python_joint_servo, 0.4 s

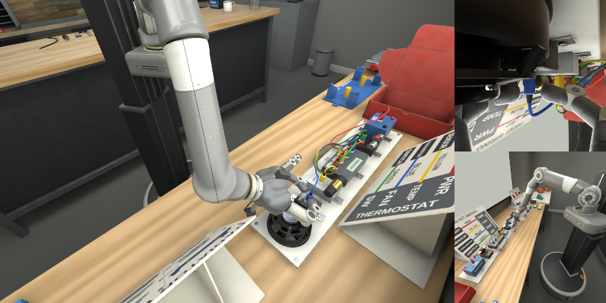R joints 51 69 -2 83 -76 -74 -34, 629 -352 883, 76 43 -48, -47 88 5, 23, tips 0 -24 158, 30 112 167, 0 22 160, -30 114 166. Torso joints 859. Base. Camera 544 -733 1356, -25 70 -67, 95 29 -5
arm.servo_j([0.896, 1.203, -0.034, 1.456, -1.328, -1.283, -0.601])
arm.gripper.move(0.023)
arm.move_thumb(0.000, -0.024, 0.158)
arm.move_index(0.030, 0.112, 0.167)
arm.move_middle(0.000, 0.022, 0.160)
arm.move_ring(-0.030, 0.114, 0.166)
torso.move(0.859)
base.move(0.000, 0.000, 0.000)

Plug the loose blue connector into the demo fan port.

arm.servo_j([0.909, 1.119, -0.043, 1.503, -1.350, -1.307, -0.554])
arm.gripper.move(0.022)
arm.move_index(0.030, 0.123, 0.158)
arm.move_ring(-0.030, 0.122, 0.160)
